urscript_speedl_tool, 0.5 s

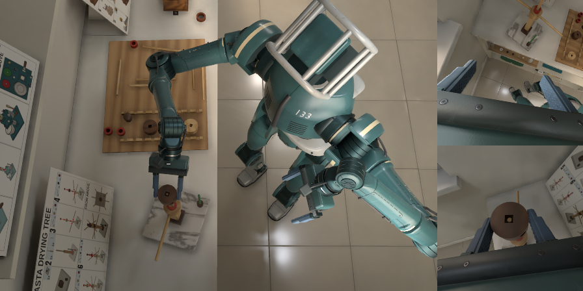R -142 1254 320, -8 64 -76, -99 -1 10, 58. L 209 1140 278, -52 85 -9, -15 1 99, 110. Base. Camera 1614, 1 94 35, 100 -1 0

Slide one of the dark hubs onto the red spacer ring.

speedl(in_tool([-0.116, -0.002, 0.098, 0.00, 0.00, 0.00]), a=5) # right
rq_move(143) # right
speedl(in_tool([0.000, 0.000, 0.000, 0.00, 0.00, 0.00]), a=5) # left
rq_move(0) # left
set_base([0.000, 0.000, 0.000])
